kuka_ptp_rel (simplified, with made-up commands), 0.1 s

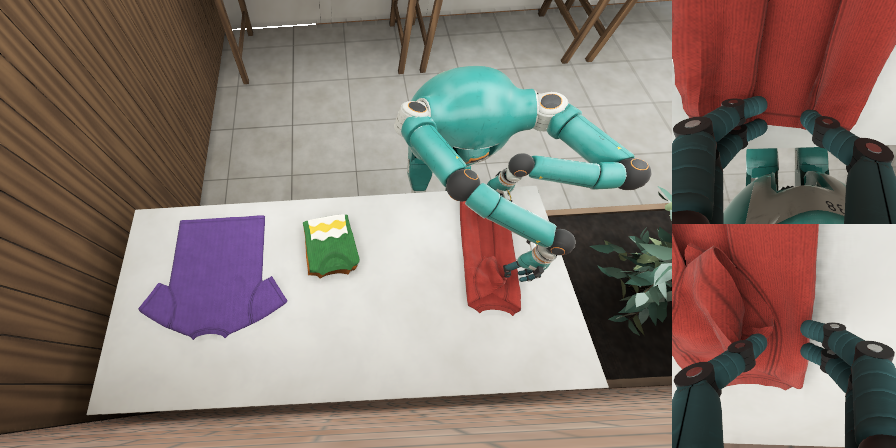R joints 132 17 -96 50 105 -84 -24, 603 69 850, 9 -11 -99, 13 99 -9, 29, tips 0 -24 146, 12 23 146, -12 23 147. L joints 118 54 -76 138 97 -80 -161, 306 48 842, -5 -9 -99, -1 -100 9, 29, tips 0 24 146, 12 -23 146, -12 -23 147. Torso joints 353. Base. Camera 904 -509 1963, -43 -1 -90, 6 100 -4

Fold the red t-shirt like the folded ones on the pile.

R: PTP_REL {A1 0.54, A2 1.04, A3 0.15, A4 1.00, A5 0.82, A6 0.39, A7 0.02}
R: GRIP(29.6)
L: PTP_REL {A1 1.29, A2 -0.43, A3 0.46, A4 -0.87, A5 1.92, A6 -1.35, A7 -0.13}
L: GRIP(29.4)
SET_torso({t1 1.5})
